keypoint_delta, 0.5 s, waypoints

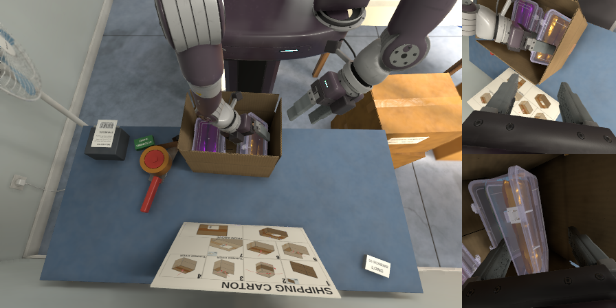R 62 682 302, 57 82 -5, 82 -57 -5, 91. L 170 481 276, -49 87 -9, 86 49 14, 65. Base. Camera 825, -2 94 34, 100 2 0

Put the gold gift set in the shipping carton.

R492525500497503500504498500 L500500500 B500500500
